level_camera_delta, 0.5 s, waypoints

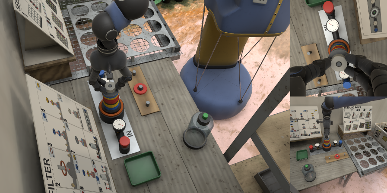R -68 784 579, 1 100 0, -100 1 -6, 29, tips 0 -28 176, 15 23 177, -15 24 178. Base. Camera 981, 6 82 56, 100 -7 0

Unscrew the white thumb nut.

R500499500500582500519t500491500i500511500m500510500 B500500500
